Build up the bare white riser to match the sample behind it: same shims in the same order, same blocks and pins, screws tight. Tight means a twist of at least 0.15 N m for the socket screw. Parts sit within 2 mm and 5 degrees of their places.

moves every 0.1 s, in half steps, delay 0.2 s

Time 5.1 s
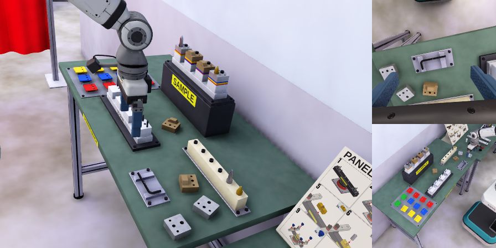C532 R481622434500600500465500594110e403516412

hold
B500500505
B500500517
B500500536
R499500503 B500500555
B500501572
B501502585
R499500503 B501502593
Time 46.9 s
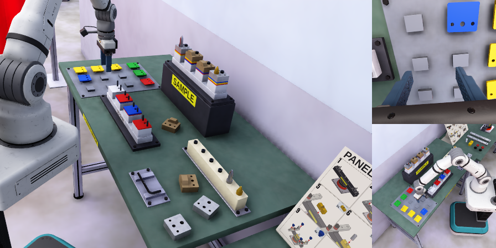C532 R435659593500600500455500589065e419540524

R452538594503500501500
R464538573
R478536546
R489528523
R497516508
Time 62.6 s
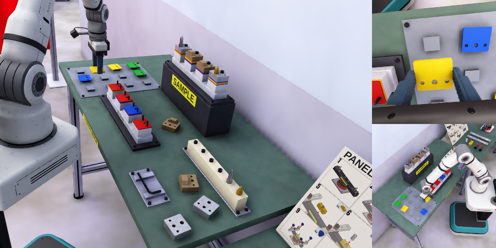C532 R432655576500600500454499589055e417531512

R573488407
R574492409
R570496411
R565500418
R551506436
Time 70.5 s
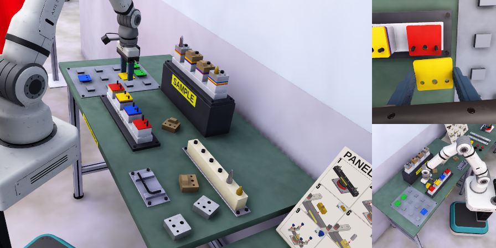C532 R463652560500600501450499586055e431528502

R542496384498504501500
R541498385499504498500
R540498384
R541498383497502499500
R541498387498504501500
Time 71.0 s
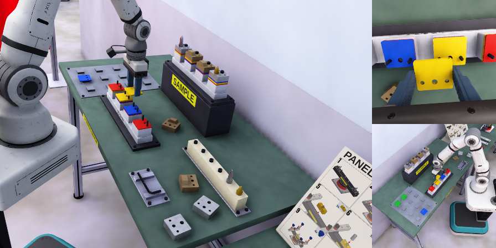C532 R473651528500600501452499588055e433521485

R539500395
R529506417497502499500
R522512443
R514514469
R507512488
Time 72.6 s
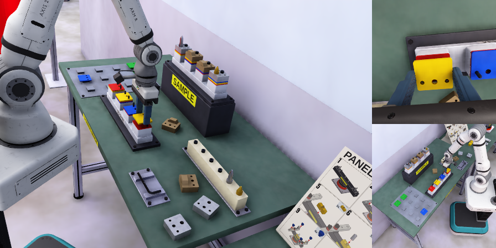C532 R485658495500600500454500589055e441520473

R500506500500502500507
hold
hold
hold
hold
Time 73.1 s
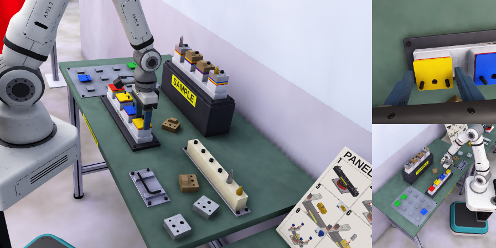C532 R485661495500600500455500589062e444522475

R500482500
R500460500
R495442504
R489436514
R474454534
R459480557500500500503
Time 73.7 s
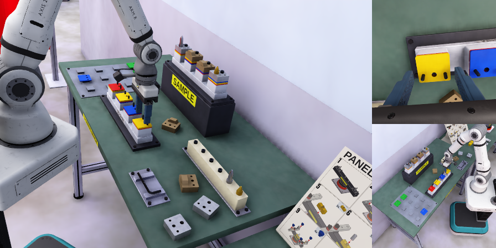C532 R484654495500600500455500589062e437519472

R443498580
R430506595500502500500
R424508601
R425510602503502501500
R425510602
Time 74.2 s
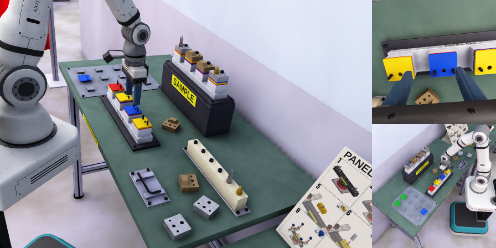C532 R472648512501600499456501590065e428517475

R423510603501502502500
R423508603
R423510603
R425512602503502501500
R425514602
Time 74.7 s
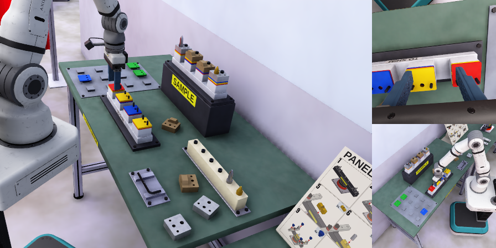C532 R452650541501600499457501590065e423520490

R425520602501502502500
R427528602501502502500
R428538601
R429546598503502501500
R431552593
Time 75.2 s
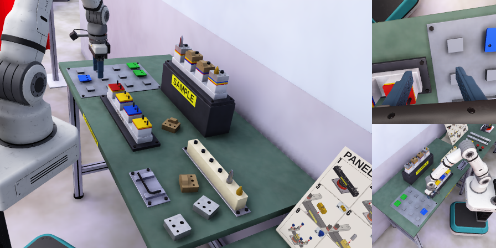C532 R431655569501600499459501591065e416528508

R437554586
R453552564
R471546541
R485532520
R495518509
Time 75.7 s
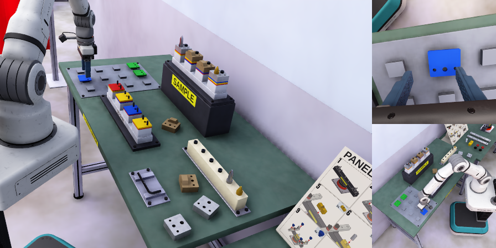C532 R415668592500600499459501591065e409543527

hold
R500502500500502500500
hold
R500500500500500500500
hold
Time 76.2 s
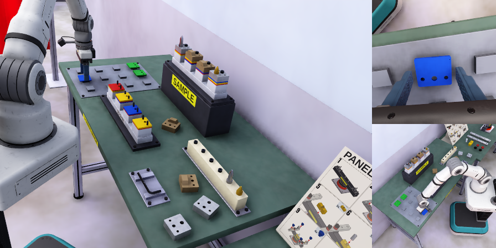C532 R413673595500600500460500592065e408547531

hold
R499508498
R499514498500500500460
R499510498500500500460
R500502500500500500460
R500500500500500500460
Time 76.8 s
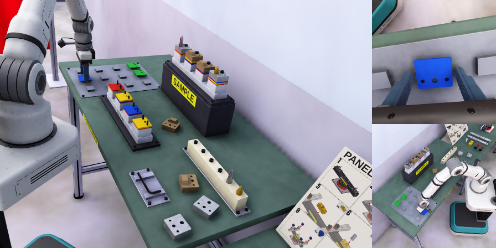C532 R413674595500600500460500592065e408547532

R500500500500500500460
R500500500500500500490
R500496500500500500490
R502482499500500500490
R504464494
R514450478
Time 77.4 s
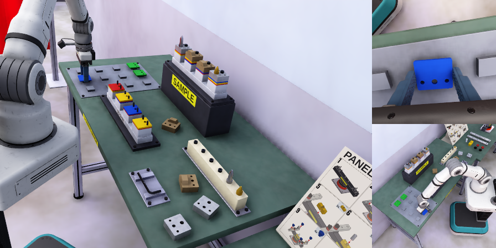C532 R413675595500600500460500592055e408548532

R529444459
R549448435500498500500
R563454414
R570458405
R572462401498498501500
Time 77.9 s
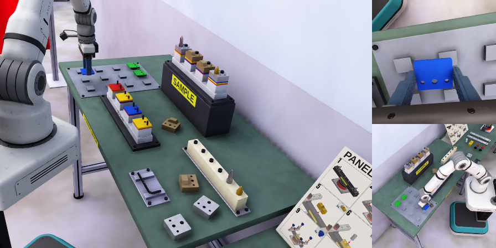C532 R419662586500600500459500591055e411537521

R574468400
R576474399499498498500
R575484398499498498500
R575492398
R577496397497498499500
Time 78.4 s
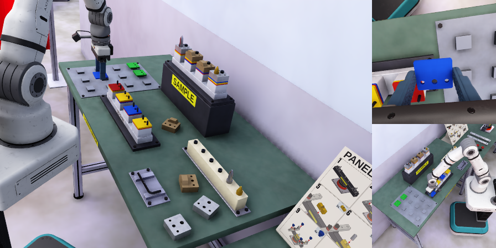C532 R438653559500600501458499591055e419524501

R577496397
R576496395499498498500
R577498397
R577498397497498499500
R577498397497498499500
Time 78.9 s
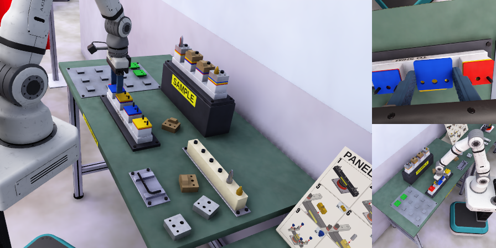C532 R459651530500600501456499590055e426519485

R576498399
R572500404499498498500
R559508423
R540514445497498499500
R524514471
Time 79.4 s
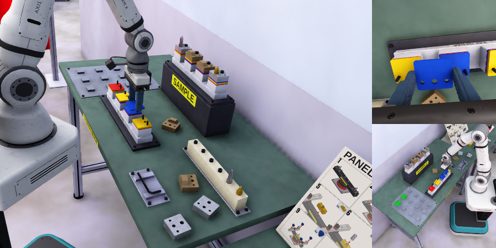C532 R479651503500600501455499589055e432517473

R512510488
R503506496
R500504500
hold
hold
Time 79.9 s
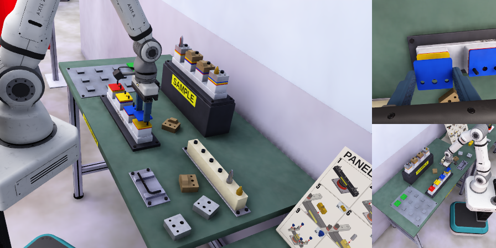C532 R484654494500600500454500589055e437519472

hold
R502506499
R502516499
R502522499
R500522500
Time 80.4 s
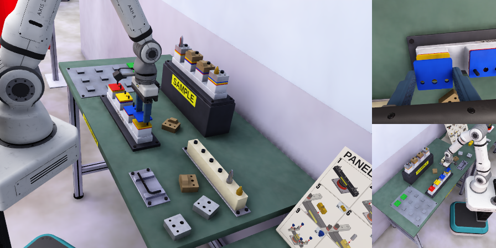C532 R484655494500600500454500589055e438519472

R500518500
R500512500500500500510
R500506500500500500507
hold
hold
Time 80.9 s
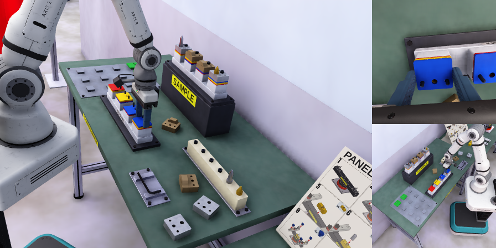C532 R485660494500600500454500589056e442521474

hold
hold
R500482500
R501464502500502500500
R505454506500506500500
R513456514500514500497
